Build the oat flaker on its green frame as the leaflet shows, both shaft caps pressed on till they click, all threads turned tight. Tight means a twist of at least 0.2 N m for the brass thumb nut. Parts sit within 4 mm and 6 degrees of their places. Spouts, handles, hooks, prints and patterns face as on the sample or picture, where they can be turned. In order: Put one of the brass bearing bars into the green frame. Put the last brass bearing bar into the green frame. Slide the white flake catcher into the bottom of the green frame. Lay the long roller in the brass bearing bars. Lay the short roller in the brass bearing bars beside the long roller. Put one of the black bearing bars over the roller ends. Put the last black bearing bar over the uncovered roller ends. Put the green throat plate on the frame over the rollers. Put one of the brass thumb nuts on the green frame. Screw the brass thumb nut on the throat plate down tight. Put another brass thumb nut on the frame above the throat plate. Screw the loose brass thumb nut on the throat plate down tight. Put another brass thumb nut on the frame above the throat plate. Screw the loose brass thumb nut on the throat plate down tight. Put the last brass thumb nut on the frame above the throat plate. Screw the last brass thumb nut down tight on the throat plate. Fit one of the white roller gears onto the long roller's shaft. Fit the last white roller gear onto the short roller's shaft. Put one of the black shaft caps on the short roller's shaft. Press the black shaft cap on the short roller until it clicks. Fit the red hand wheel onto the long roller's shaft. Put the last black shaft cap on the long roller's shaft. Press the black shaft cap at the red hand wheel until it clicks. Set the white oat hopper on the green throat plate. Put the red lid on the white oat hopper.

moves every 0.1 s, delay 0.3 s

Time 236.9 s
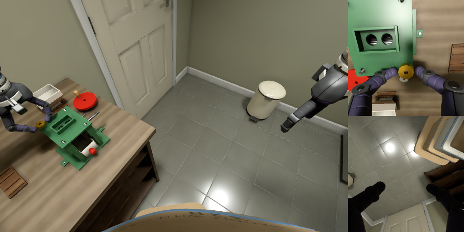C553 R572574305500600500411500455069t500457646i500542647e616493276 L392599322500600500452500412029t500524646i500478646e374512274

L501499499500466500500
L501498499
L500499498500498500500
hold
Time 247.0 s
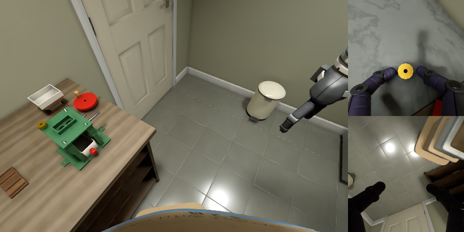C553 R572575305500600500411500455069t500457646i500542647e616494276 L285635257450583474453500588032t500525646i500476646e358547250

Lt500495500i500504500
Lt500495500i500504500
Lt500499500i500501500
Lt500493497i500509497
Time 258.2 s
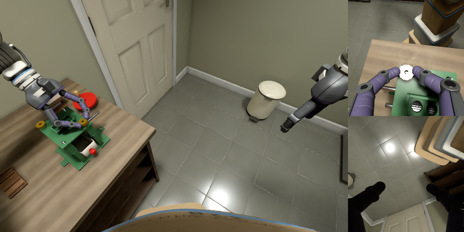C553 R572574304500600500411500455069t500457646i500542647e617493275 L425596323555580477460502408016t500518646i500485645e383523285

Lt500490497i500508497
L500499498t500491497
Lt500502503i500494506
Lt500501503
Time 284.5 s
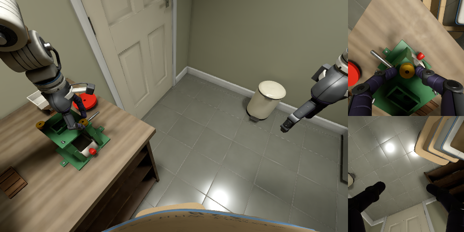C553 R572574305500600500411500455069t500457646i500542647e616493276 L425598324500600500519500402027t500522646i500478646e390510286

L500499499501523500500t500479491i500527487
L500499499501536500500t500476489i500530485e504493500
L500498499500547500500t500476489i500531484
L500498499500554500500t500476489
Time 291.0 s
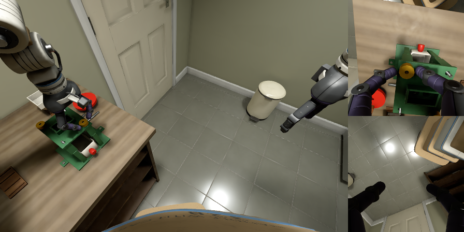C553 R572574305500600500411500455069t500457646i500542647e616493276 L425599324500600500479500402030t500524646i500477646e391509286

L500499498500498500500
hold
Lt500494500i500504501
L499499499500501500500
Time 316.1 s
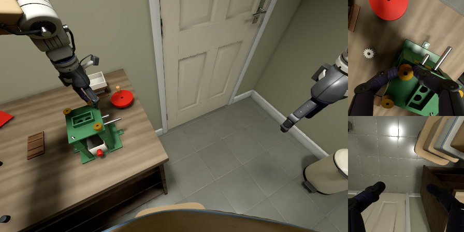C553 R572574305500600500411500455069t500457646i500542647e616493276 L426599343500600500582500443019t500517646i500482646e410507293

L501500499500494499500t500501500i500499500
L500500499501483500500t500503500i500497500
L500500499501471500500t500504500i500497500
L499499498500457500500
L499498498500447500500i500498500
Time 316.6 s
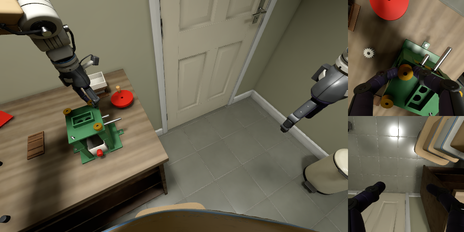C553 R572574305500600500411500455069t500457646i500542647e616493276 L426599343500600500585500448022t500518646i500480646e409508293

L499498498500442500500t500501500
L499499498500443500500
L498499499500443500500t500502500i500501500
L499499499500442500500e502506502
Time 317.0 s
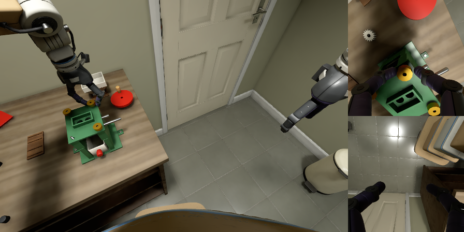C553 R572574304500600500411500455069t500457646i500542647e616493275 L426599343500600500599500510028t500522646i500477646e407511294

L499499498500441500500
L499498498500442500500i500500501e503501501
L499498498500443500500e503500501
L500498498500441500500e504499501
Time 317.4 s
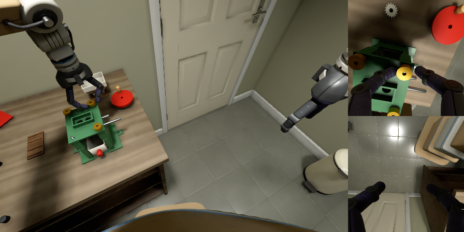C553 R572574304500600500411500455069t500457646i500542647e616493275 L426599344500600500567500574029t500523646i500477646e407514294

L500499498500441500500e504500501
L499499498500442500500
L499498498500443500500e502502501
L499499498500442500500e503500501
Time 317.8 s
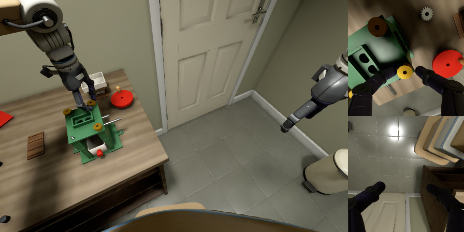C553 R572574304500600500411500455069t500457646i500542647e616493275 L426599344500600500479500598030t500524646i500477647e407514294

L499499498500443500500e504499501
L499499498500442500500e503501501
L499498498500442500500e503501501
L499498497500441500500e503500501
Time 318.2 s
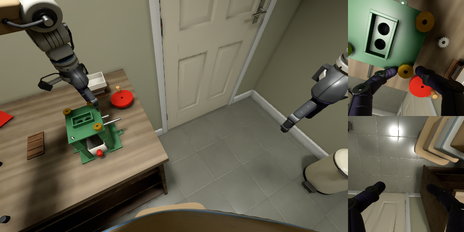C553 R572574305500600500411500455069t500457646i500542647e616493275 L426599344500600500419500559030t500524646i500477647e407514294

L500499498500441500500e502500500
L500499498500443500500
L499499498500442500500e502503501
L499499498500442500500e502499500
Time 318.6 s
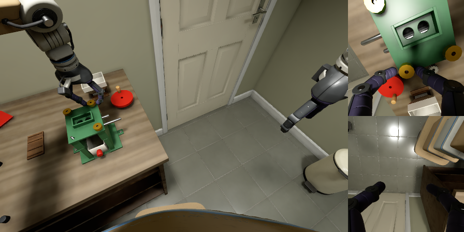C553 R572574304500600500411500455069t500457646i500542647e616493275 L426598343500600500402500479030t500524646i500477647e407513294

L499498498500442500500
L500498498500442500500e502502501
L499499498501442500500
L499498498501445500500e502501501
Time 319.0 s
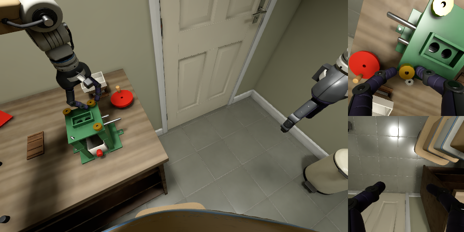C553 R572574304500600500411500455069t500457646i500542647e616493275 L426598343500600500450500414030t500524646i500477647e407513294

L499499498500464500500
L499498498500486500500
hold
L499499498
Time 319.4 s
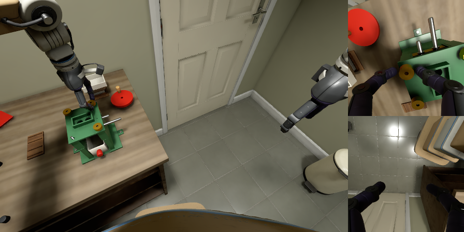C553 R572574304500600500411500455069t500457646i500542647e616493275 L426598343500600500535500406030t500524646i500477647e407514294

Lt500495500i500505500
L500499498500501500500
L500499498500503500500t500498500i500502500
L499499498500506500500t500494497i500511496
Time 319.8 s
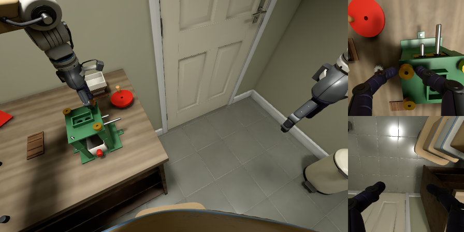C553 R572574304500600500411500455069t500457646i500542647e616493275 L426598343500600500540500409028t500523646i500478647e407514294

L499499498500511500500t500488495i500518492
L499499498500523500500t500486494i500522490
L499498498500536500500t500483493i500524488
L499498498501547499500t500481492i500527487e504490499
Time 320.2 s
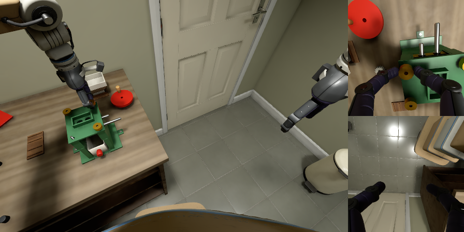C553 R572574304500600500411500455069t500457646i500542647e616493275 L426598343500600500532500405020t500519645i500483646e407514294

L499498498500554499500t500480491i500528486
L499498498500555500500t500479491
L499498498501556500500e502500501
L498498498501557500500t500480492i500527487
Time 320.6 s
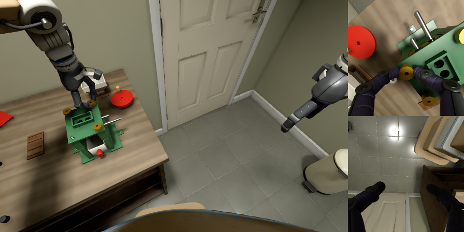C553 R572574304500600500411500455069t500457646i500542647e616493275 L426598343500600500480500402018t500519645i500484645e407512294

L498498499500556500500e502502501
L499498499500557500500t500482492i500526487e503503502
L499498499500557500500t500483493i500525488
L499498499500557500500t500484494i500523490e503501501
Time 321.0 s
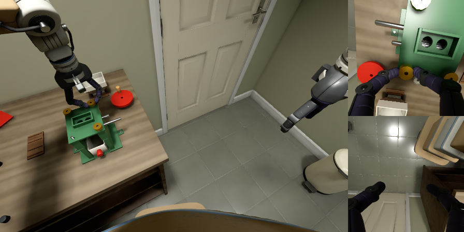C553 R572574305500600500411500455069t500457646i500542647e616493276 L426598343500600500415500447018t500518645i500483646e407510293

L500498499500557500500t500485494
L500499499501557500500t500486494i500522491e501502501
L500498499501556500500i500520491e501504502
L500498499500556500500t500487495i500519492
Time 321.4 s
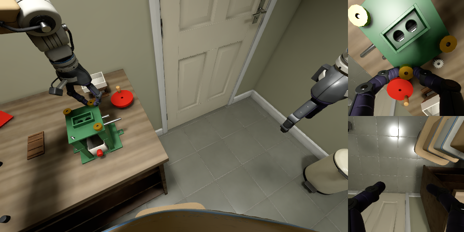C553 R572574305500600500411500455069t500457646i500542647e616493276 L426598343500600500403500525018t500518645i500483646e408509293

L500499499500557500500e504502502
L501498499500556500500t500488495e502505502
L500498499500557499500i500518492
L501499498500558499500e502501501
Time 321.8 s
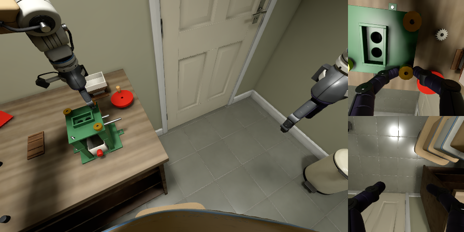C553 R572574305500600500411500455069t500457646i500542647e616493276 L425598343500600500452500588018t500518645i500483646e408509293

L501498498501557500500i500518493e502501501
L501499498501557500500e501502501
L501499498500558500500t500487495i500520492e504502502
L500498498500558500500e503502502
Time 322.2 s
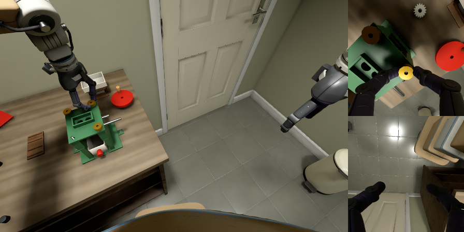C553 R572574304500600500411500455069t500457646i500542647e616493275 L425598343500600500539500592018t500518645i500483646e407510293

L500499498500558500500
L500499497500556500500e502502501
L500498497500556500500t500488495i500519492
L500499498500556500500
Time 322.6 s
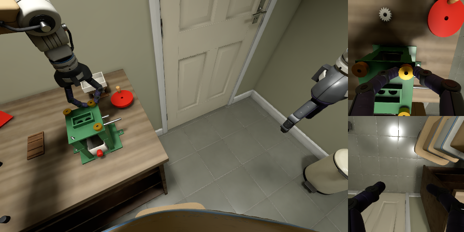C553 R572574304500600500411500455069t500457646i500542647e616493275 L425599343500600500591500542018t500518645i500483646e407510293

L499499498500554500500
L499498497500534500500
hold
hold
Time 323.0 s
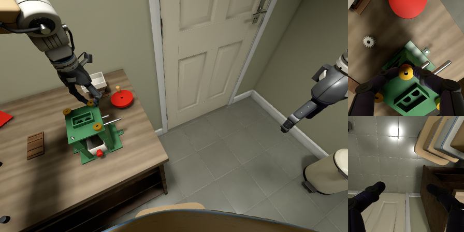C553 R572574304500600500411500455069t500457646i500542647e616493275 L426598343500600500593500463018t500518645i500483646e408508293

hold
L499499498500497500500t500491497i500514495
L499499498500493500500t500497499i500505499
L499498498500482500500t500501500i500499500
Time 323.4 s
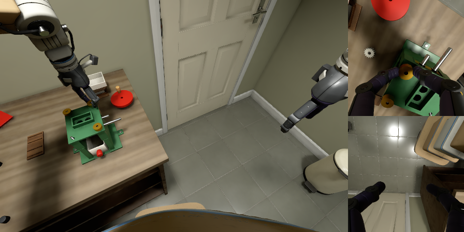C553 R572574304500600500411500455069t500457646i500542647e616493275 L426598343500600500584500445018t500518645i500483646e409506292

L499499498500471499500t500503500i500497500
L499499498500458499500t500503500i500497500
L499499498500447500500
L499499498500443500500
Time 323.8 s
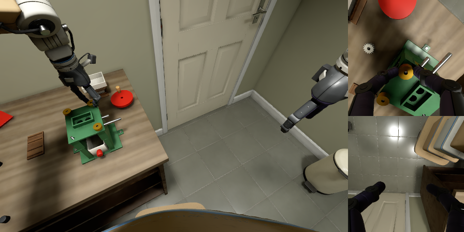C553 R572574304500600500411500455069t500457646i500542647e616493275 L426598343500600500594500466023t500520646i500481647e408508293

L499499498500442500500i500499500
L499499498500443500500t500501500
L499499498500443500500i500498500e502508503
L500499498500442500500e504503502
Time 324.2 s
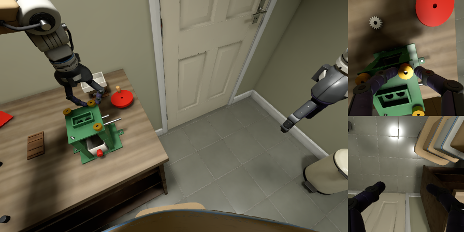C553 R572574304500600500411500455069t500457646i500542647e616493275 L426598343501600500590499543027t500522646i500479647e406512294

L500499498500442500500e504500501
L500499498500442500500t500501501
L499499498500442500500e504502502
L499499498500441500500t500501500e504499501
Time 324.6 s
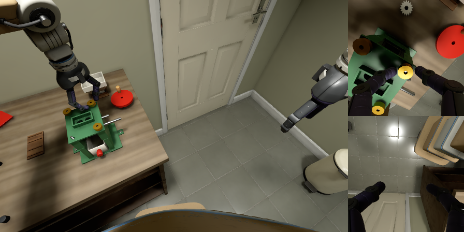C553 R572574304500600500411500455069t500457646i500542647e616493275 L426598343500600500529500596029t500523646i500477647e406513294

L500498498500442500500
L500499498500442499500e503502502
L499499498500442499500e503500501
L499499498500442500500e504499501
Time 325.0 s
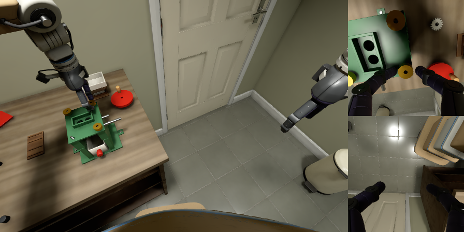C553 R572574304500600500411500455069t500457646i500542647e616493275 L426598343500600500458500591030t500524646i500477647e406513294

L500499498500443500500e504502502
L499499498500443500500e504502502
L499499498500443500500e503501501
L499499499500442499500
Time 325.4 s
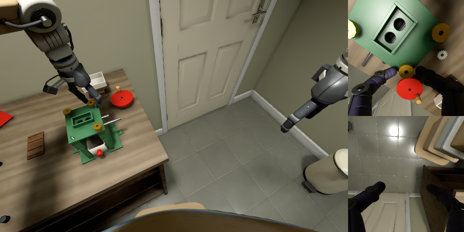C553 R572574305500600500411500455069t500457646i500542647e616493275 L426598343500600500402500519030t500524646i500477647e406514294

L499499499500443499500e502502501
L499499498500442500500e504500501
L499498498500442500500e504499501
L499499498500443500500e502502501
